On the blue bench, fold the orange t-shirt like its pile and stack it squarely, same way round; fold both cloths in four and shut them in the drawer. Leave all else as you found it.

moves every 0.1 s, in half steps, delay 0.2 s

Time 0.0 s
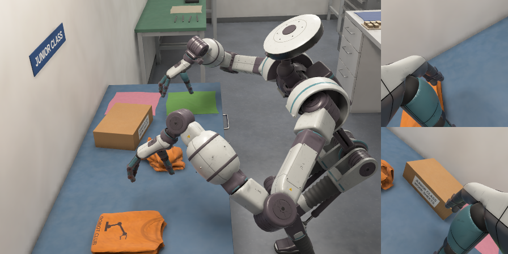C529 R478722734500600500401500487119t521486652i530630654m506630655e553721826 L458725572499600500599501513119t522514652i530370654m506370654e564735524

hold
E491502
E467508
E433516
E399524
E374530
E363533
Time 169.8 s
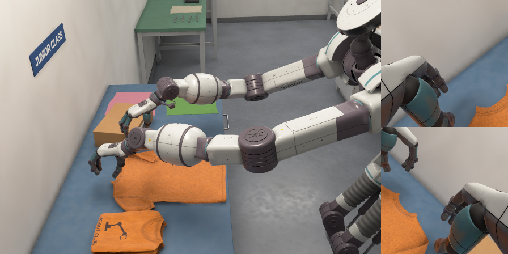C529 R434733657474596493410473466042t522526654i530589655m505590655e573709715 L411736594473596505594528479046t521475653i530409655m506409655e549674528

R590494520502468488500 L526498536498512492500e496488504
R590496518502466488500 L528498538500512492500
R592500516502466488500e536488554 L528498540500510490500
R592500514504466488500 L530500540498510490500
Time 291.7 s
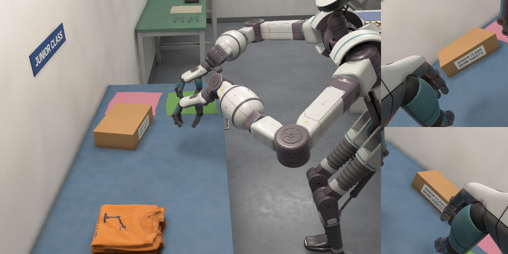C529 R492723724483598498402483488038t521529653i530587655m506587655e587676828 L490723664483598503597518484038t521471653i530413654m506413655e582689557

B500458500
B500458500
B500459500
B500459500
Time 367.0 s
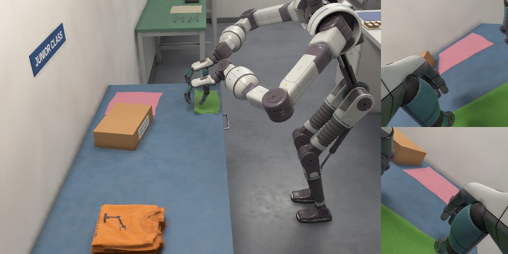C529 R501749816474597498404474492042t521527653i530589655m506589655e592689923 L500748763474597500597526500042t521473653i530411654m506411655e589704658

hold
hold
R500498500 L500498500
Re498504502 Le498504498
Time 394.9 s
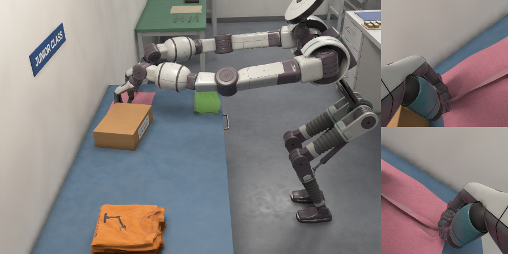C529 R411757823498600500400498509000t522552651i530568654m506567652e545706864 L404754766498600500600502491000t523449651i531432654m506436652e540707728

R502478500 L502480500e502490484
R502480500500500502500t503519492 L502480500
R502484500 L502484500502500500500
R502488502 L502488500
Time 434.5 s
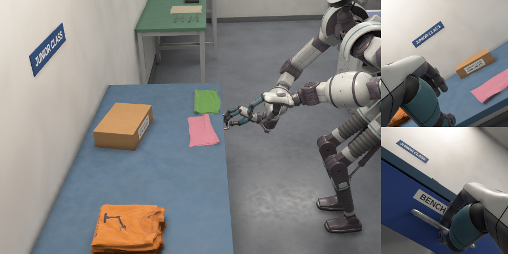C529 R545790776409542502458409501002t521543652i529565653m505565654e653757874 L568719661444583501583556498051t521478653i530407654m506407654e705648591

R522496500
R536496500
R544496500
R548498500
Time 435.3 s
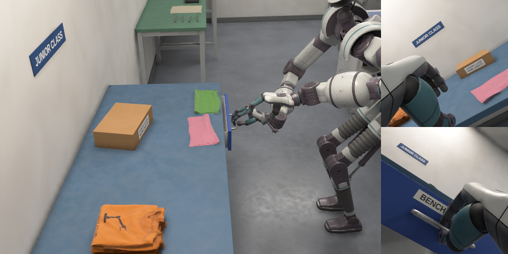C529 R558790776409542502458409501002t521543653i529565653m505565654e660758878 L568719661444583501583556498051t521478653i530407654m506407654e705648591

R548498500
R548498500
R548498500e518500510
R548498500
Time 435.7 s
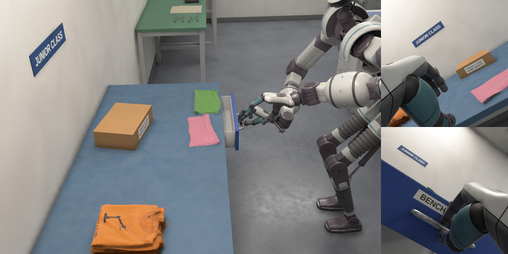C529 R567790775409542502458409501002t521543653i529565653m505565654e664759879 L569719661444583501583556498051t521478653i530407654m506407654e705648591

R548500502
R548500502
R546500502
R548500502
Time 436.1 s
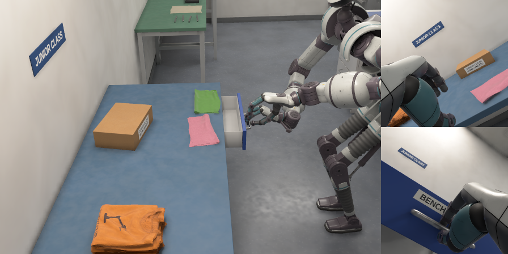C529 R576790775409542501458409501002t521543652i529565653m505565654e668760881 L568719661444583501583556498051t521478653i530407654m506407654e704648591

R548500500e518502508
R548500500e516500508
R546500502e518502508
R546500502
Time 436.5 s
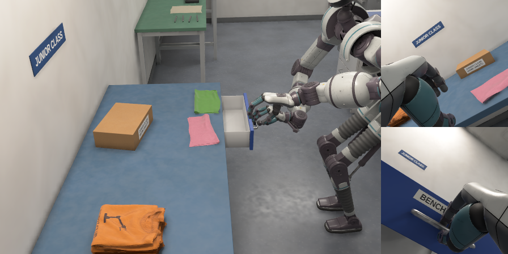C529 R586790775409542502458409501002t521543652i529565653m505565654e673760882 L569719661444583501583556498051t521478653i530407654m506407654e705648591

R546500502
R544500502
R538500502
R528500502
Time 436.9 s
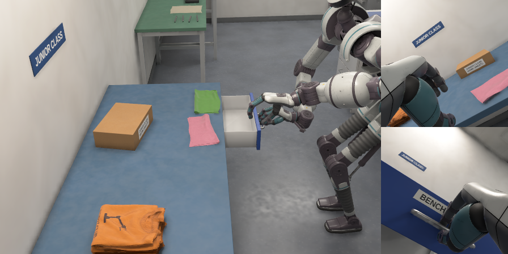C529 R595790775409542502458409501002t521543652i529565653m505565654e677761883 L569719660444583501583556498051t521478653i530407654m506407654e705648591

R520500502
R512500502
hold
hold
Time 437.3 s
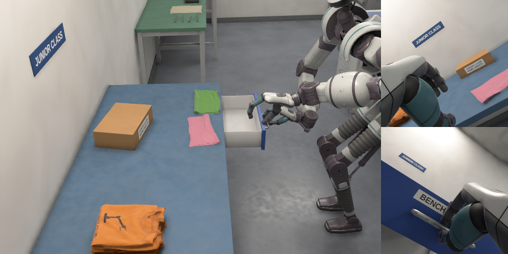C529 R600790775409542502458409501002t521543652i529565653m505565654e680762884 L569719661444583501583556498051t521478653i530407654m506407654e705648591

hold
R506500502
R514500502e500496504
R518500502t501522492m501490495
R518500502
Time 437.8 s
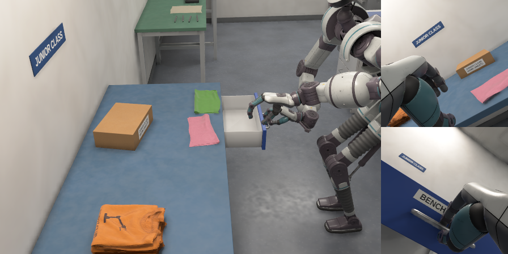C529 R601790775409542502458409501001t521543652i529565653m505565654e681762884 L568719661444583501583556498051t521478653i530407654m506407654e705648591

R516500502
R512500502
R508500502
hold
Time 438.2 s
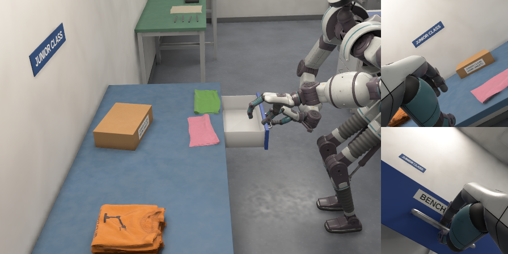C529 R604790774409542502458409501001t521543652i529565653m505565654e682762884 L569719661444583501583556498051t521478653i530407654m506407654e704648591

hold
hold
R508500502
R514500502
R520500502
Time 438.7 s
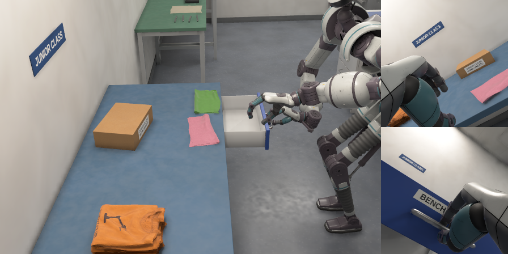C529 R605790774409542502458409501001t521543652i529565653m505565654e682762884 L569719661444583501583556498051t521478653i530407654m506407654e705648591

R518500502
R516500502
R512500502
hold
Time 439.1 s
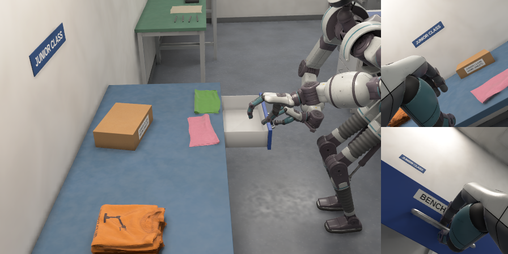C529 R608790774409542501458409501001t521544652i529565653m505565654e684762884 L569719661444583501583556498051t521478653i530407654m506407654e705648591

hold
Rt500522492m502489494
hold
R502498502
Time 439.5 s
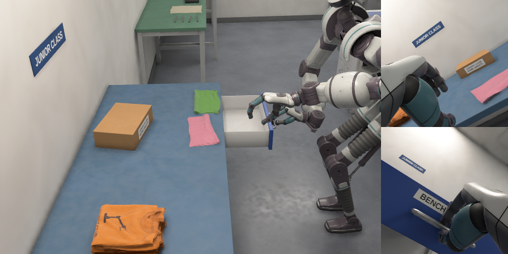C529 R609790774409542502458409501000t521544652i529565653m506564654e685762884 L569719661444583501583556498051t521478653i530407654m506407654e705648591

R508498502
R514498502
R518498502
R520500502
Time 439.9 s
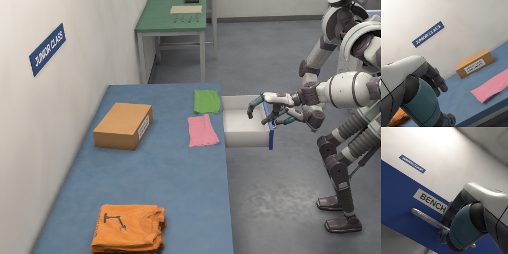C529 R610790774409542502458409501000t521544652i529564653m507563654e685762884 L568719661444583501583556498051t521478653i530407654m506407654e705648591

R518500502
R514498502
Re494498504
Ri500490496m499492496
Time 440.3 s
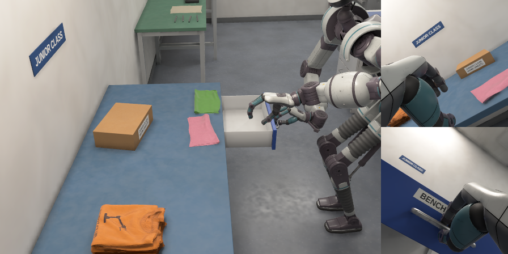C529 R614791774409542502458409501000t521545652i529563653m507562653e687762884 L569719661444583501583556498051t521478653i530407654m506407654e705648591

hold
hold
Rt501516495i500493497m501495497
Rt500505499i500498499m501498499
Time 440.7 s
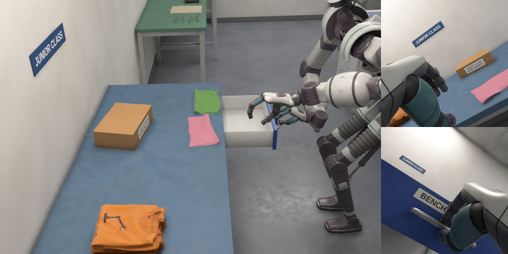C529 R614791774409542502458409501000t521545652i529563653m505561653e686762884 L568719661444583501583556498051t521478653i530407654m506407654e705648591

Rt500499500i500501500m500501500
Rm500501500
Rt500500499i500501500m500501500
Rt500500499i500501500m500501500
Rt500498500i500503500m500503500
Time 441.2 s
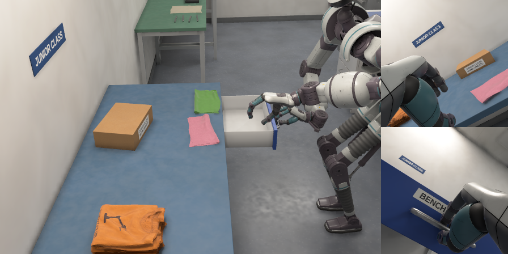C529 R614790775409542502458409501001t521542652i529564653m506563654e686762885 L569719661444583501583556498051t521478653i530407654m506407654e705648591

Rt500494500i500510500m500509500
Rt500489500i500514501m500513499
Rt500486501i500516502m500513500
Rt500487501i500515502m500515501
Rt500489501i500513501m500516502
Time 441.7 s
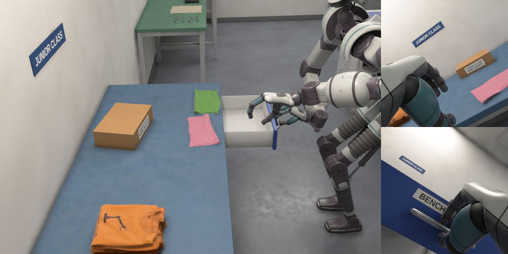C529 R614790775409542502458409501015t521536652i529573653m506571653e686762885 L569719661444583501583556498051t521478653i530407654m506407654e705648591

Rt500492500i500510500m500514501
Rt500496500i501510500
Rt500499500i501510500m500505500
Rt500501500i501508500
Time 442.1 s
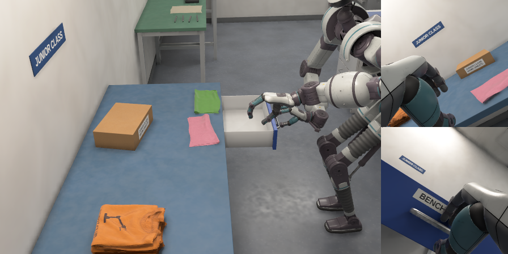C529 R614790775409542502458409501046t521522653i529587654m506589654e686762885 L569719661444583501583556498051t521478653i530407654m506407654e705648591

Rt501502500i500507500
hold
Ri500505501
Rt500501500m500499500
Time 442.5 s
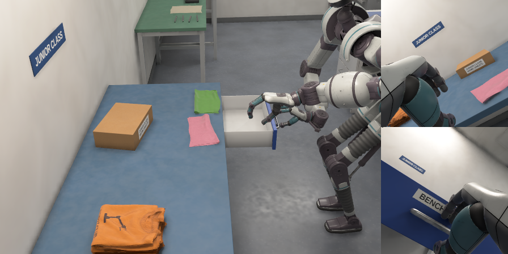C529 R615790775409542502458409501052t522522653i530594654m506594654e686762885 L569719661444583501583556498051t521478653i530407654m506407654e705648591

hold
Ri500503501
Ri500502501
R500500500
R516496500i500501500
R536488500 L498500500
